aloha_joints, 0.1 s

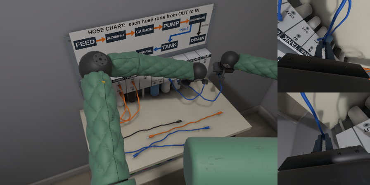R joints 108 71 -112 109 -114 70 -112, 798 -519 956, 46 -20 -87, 41 91 1, 11. L joints 114 0 -113 97 -106 72 -36, 765 -246 994, 59 5 -80, -56 74 -37, 11. Torso joints 597. Camera -41 217 1827, 68 -18 -71, -28 -96 -3
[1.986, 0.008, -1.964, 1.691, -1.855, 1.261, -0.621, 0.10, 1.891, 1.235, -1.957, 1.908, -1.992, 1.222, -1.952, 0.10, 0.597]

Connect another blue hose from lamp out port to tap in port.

[1.959, -0.001, -1.945, 1.647, -1.924, 1.144, -0.721, 0.00, 1.921, 1.229, -1.960, 1.872, -1.929, 1.169, -2.114, 0.00, 0.597]
